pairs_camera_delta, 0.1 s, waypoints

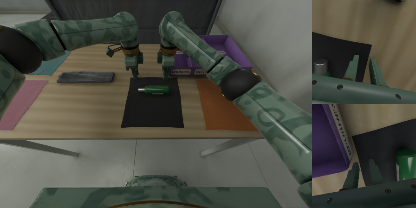R 49 -147 538, -2 55 84, -1 84 -55, 24. L -101 -148 538, 0 53 85, 0 -85 53, 26. Base. Head 0 57. Camera 402, 0 -54 -84

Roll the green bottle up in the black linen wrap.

R: position x=+0 y=+1 z=+2 rotation rx=+0.4 ry=+0.5 rz=+0.7 | L: position x=+0 y=+1 z=+2 rotation rx=+0.2 ry=+0.1 rz=-0.1 grip=-3 | base forward=+0 left=-1 turn_left=+0.0 | head pan=-0.2 tilt=+0.0
